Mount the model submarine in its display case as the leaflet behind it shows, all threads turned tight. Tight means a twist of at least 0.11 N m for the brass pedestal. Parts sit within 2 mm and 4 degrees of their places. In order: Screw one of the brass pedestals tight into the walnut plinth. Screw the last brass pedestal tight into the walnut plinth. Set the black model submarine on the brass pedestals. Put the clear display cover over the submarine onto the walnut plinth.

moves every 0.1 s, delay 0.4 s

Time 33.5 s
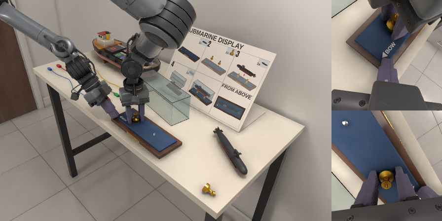C535 R475653452500600500409500458034e502544394 L456654458555582483470500405000e354560489

R500500500500445500500e505490511
R500500499500445500500
R501500500500445500500
R500500499500446500500
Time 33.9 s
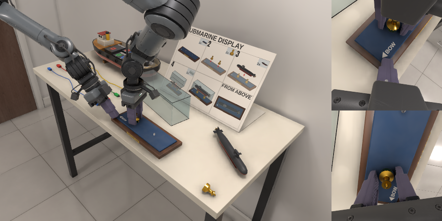C535 R475653452500600500469500405034e504540397 L456654458555582483470500405000e354560489

R500500500500446500500
R500500499500445500500
R501500499500445500500
R501500499500445500500e503490512
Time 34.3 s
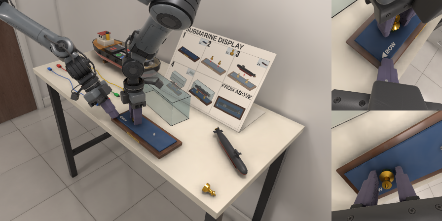C535 R475653452500600500550500413034e506537401 L456654458555582483470500405000e354560489

R501499500500446500500
R501499500500446500500
R500500499500445500500
R500500500500446500500
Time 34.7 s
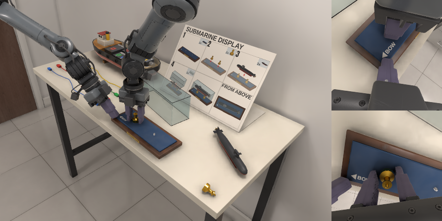C535 R475654452500600500598500479034e507534405 L456654458555582483470500405000e354560489

R501500499500452500500
R501500499500461500466
R501500499499478500500e500495509
hold
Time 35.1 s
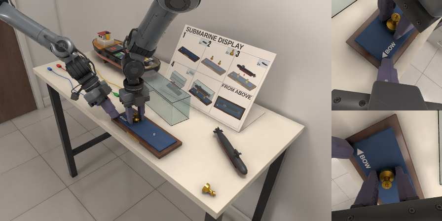C535 R475653452500600500582500558034e508529410 L456654458555582483470500405000e354560489

hold
R501500499500504500500
R501500499500518500500
R501500499500533500500
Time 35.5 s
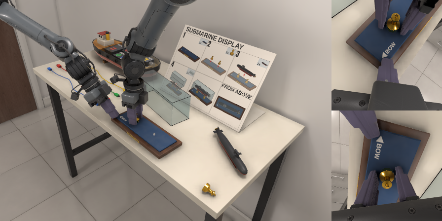C535 R475653452500600500538500593034e508527414 L456654458555582483470500405000e354560489

R501500499500545500500
R500500499500551500500
R500500500500554500500
R500500500500554500500
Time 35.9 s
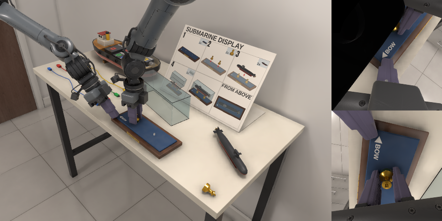C535 R475653452500600500548500588025e508527414 L456654458555582483470500405000e354560489

R500500500500554500500
R500500500500555500500e498506492
R500500500500555500500
R500500500500554500500
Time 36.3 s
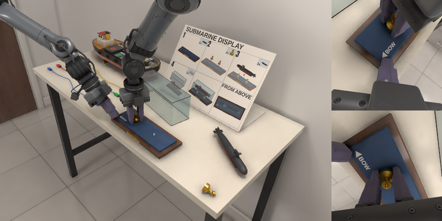C535 R475653452500600500595500532025e508531408 L456654458555582483470500405000e354560489

R500500500500554500500
R500500500500554500500
R500500500500555500500
R500500500500555500500
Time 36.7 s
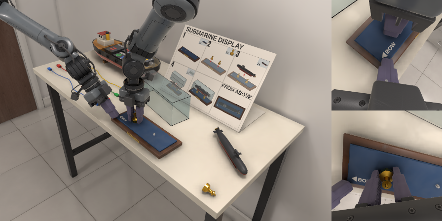C535 R475653452500600500588500452025e507534404 L456654458555582483470500405000e354560489

R500500500500554500500e497507494
R500500500500554500500
R500500500500555500500
R500500500500555500500
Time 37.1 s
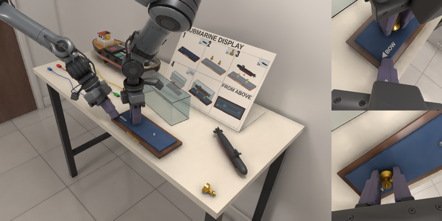C535 R475654452500600500524500403025e505538399 L456654458555582483470500405000e354560489

R500500500500554500500
R500500500500554500500
R500500500500555501500e495506494
R500500500500555501500
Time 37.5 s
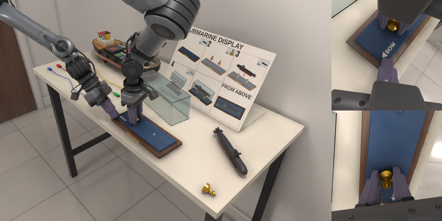C535 R475654452500600500445500417025e503542396 L456654458555582483470500405000e354560489

R501500500500554500500
R501500500500553500500
R501500500500548500500
R501500500500539500510
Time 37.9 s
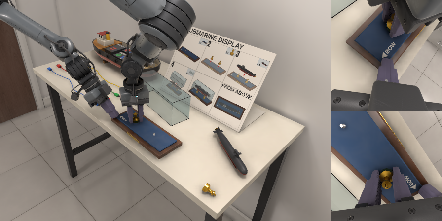C535 R475654452500600500401500485025e501545392 L456654458555582483470500405000e354560489

R501500500500523500509
R501500500500508500500
hold
R500500499500500500500
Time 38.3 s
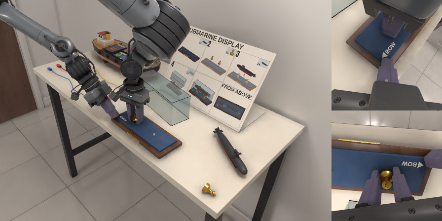C535 R475654452500600500419500559025e498549389 L456654458555582483470500405000e354560489

hold
hold
hold
hold
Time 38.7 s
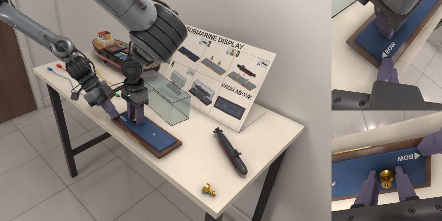C535 R475654452500600500433500574034e497550388 L456654458555582483470500405000e354560489

R501500500500483500500e505495504
R501500500500466500500
R501499500500455500500
R500500499500448500500
R500500499500446500500
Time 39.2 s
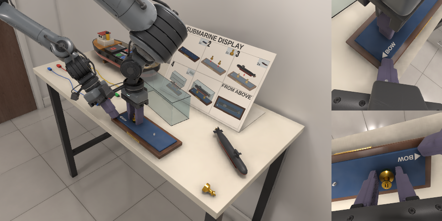C535 R475654452500600500431500572034e497550388 L456654458555582483470500405000e354560489

R500500499500446500500
R501500500500445500500e507490510
R501500500500445500500
R501499500500445500500
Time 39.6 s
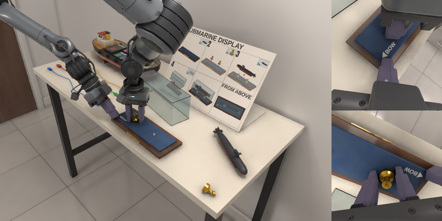C535 R475654452500600500400500509034e500547391 L456654458555582483470500405000e354560489

R500500499500446500500
R501500499500446500500
R501500499500445500500
R500500500500445500500e505491511
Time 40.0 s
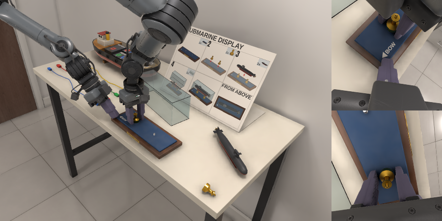C535 R475654452500600500426500432034e502543395 L456654458555582483470500405000e354560489

R500500500500445500500
R501499500500445500500
R500500499500446500500
R500500499500446500500
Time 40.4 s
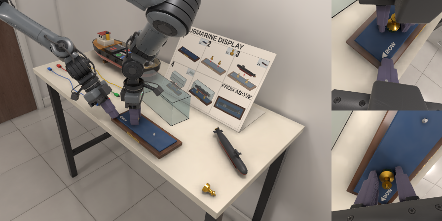C535 R475654452500600500500500400034e504540398 L456654458555582483470500405000e354560489

R500500499500445500500
R501500500500445500500e503490512
R501500500500445500500
R501499500500445500500
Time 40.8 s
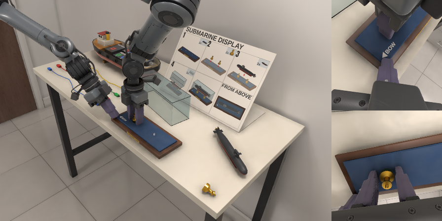C535 R475654452500600500574500433034e506536402 L456654458555582483470500405000e354560489

R500500499500446500500
R500500499500446500500
R501500499500446500500
R501500499500452500500e501490514
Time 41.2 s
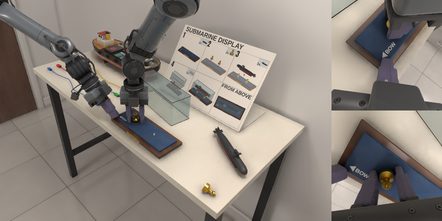C535 R475654452500600500600500510034e507532407 L456654458555582483470500405000e354560489

R501500500500461500466
R501499500500478500500
hold
R500500499
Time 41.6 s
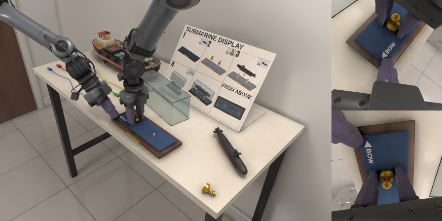C535 R475654452500600500561500579034e508529411 L456654458555582483470500405000e354560489

R500500500500504500500
R500500500500517500500
R500500500500531500500
R500500500500542500500
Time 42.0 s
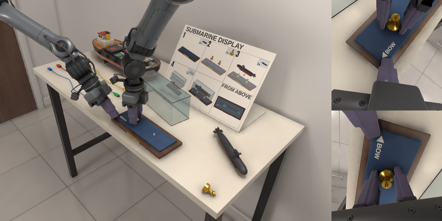C535 R475654452500600500537500593025e508526415 L456654458555582483470500405000e354560489

R500500500500549500500
R500500500500551500500
R500500500500551500500
R500500500500552500500
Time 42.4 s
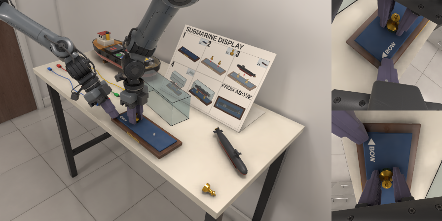C535 R475654452500600500566500575025e508528413 L456654458555582483470500405000e354560489

R500500500500552500500
R500500500500551500500
R500500500500551500500e498506493
R501500500500552500500
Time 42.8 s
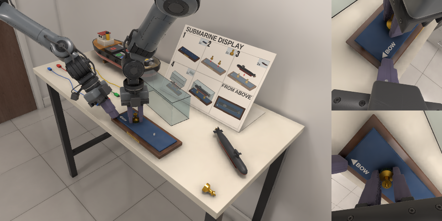C535 R475654452500600500600500508025e507532408 L456654458555582483470500405000e354560489

R501500500500552500500
R501500500500552500500
R501500500500551500500
R501500500500551500500
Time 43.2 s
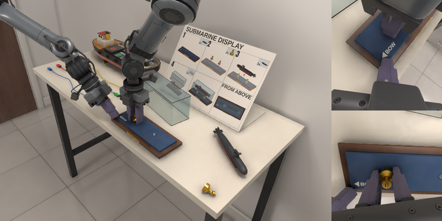C535 R475654452500600500576500436025e506535403 L456654458555582483470500405000e354560489

R501500500500552500500e497506493
R501500500500552500500
R501500500500551500500
R501500500500551500500
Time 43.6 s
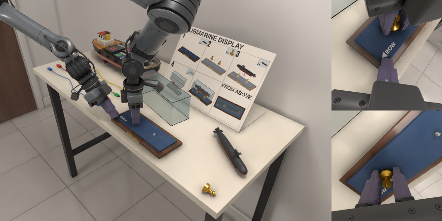C535 R475654452500600500509500400025e505539399 L456654458555582483470500405000e354560489

R501500499500552500500
R501500499500552500500
R501500499500551500500e495506495
R501500499500551500500
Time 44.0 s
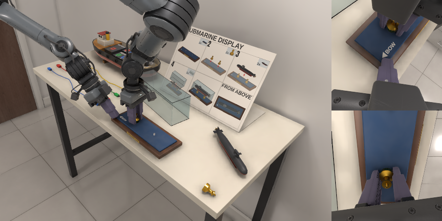C535 R475654452500600500436500423025e503542396 L456654458555582483470500405000e354560489

R501500499500551500500
R501500499500546500500
R501500499500539500500
R501500500500532500500
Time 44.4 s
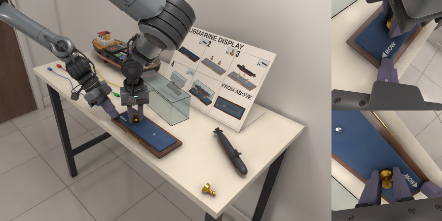C535 R475654452500600500400500491025e501545392 L456654458555582483470500405000e354560489

R501500500500526500500
R501500500500519500500
R500500500500514500500
R500500499500509500500
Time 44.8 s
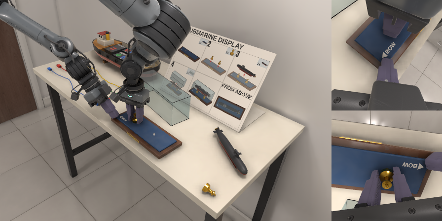C535 R475654452500600500415500553026e498548389 L456654458555582483470500405000e354560489

hold
hold
hold
hold
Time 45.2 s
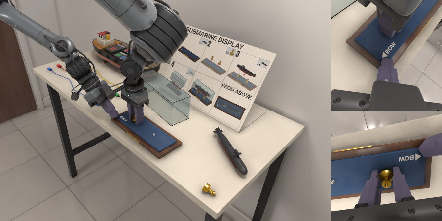C535 R476654452500600500432500573025e497550388 L456654458555582483470500405000e354560489

hold
R499501499
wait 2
R499501499500505500500
R499501499500509500500e500500501
R499501499500511501500
R500501500500511501500
R500500500500510500500
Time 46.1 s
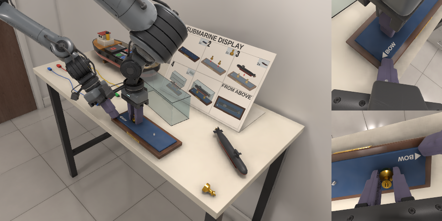C535 R475654452500600500433500574025e497550388 L456654458555582483470500405000e354560489

R500500500500508500500
R500500500500506500500
R500500500500505500500
hold
